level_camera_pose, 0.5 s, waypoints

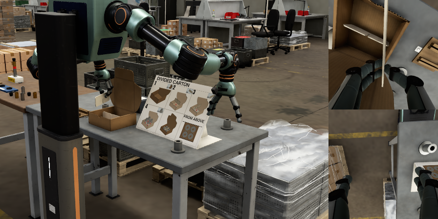R 257 519 1729, 0 100 0, -72 0 70, 126, tips 0 -75 146, 12 74 147, -12 74 147. L -313 579 2299, 14 98 13, -92 8 39, 0, tips 0 9 145, 12 -7 147, -12 -7 146. Base. Camera 1548, 0 28 96, 100 -1 0
R564630682500600500428500570126t500500500i500500500m500500500 L422645825514598513408508539000t500500500i500500500m500500500 B500500500

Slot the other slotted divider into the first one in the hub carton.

L436649813517598507429508570000t500493497i500505498m500505498
